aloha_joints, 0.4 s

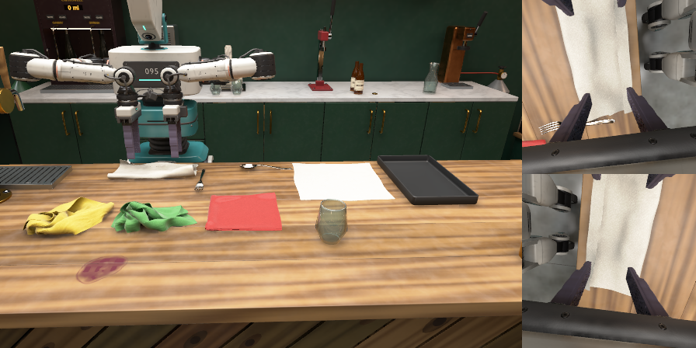R joints 102 23 -96 123 95 -84 8, 329 -48 989, 6 0 -100, 100 1 6, 65. L joints 103 34 -97 130 94 -84 5, 328 101 992, 7 0 -100, -100 -1 -7, 65. Torso joints 398. Base. Camera 1599 353 1463, -91 3 -40, 3 100 1
[1.798, 0.599, -1.692, 2.263, 1.647, -1.466, 0.090, 0.51, 1.778, 0.404, -1.678, 2.141, 1.657, -1.459, 0.146, 0.51, 0.398, 0.000, 0.000, 0.000]

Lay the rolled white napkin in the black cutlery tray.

[1.776, 0.570, -1.684, 2.107, 1.687, -1.484, -0.038, 0.61, 1.754, 0.410, -1.673, 2.004, 1.686, -1.476, 0.002, 0.61, 0.398, 0.000, 0.000, 0.000]
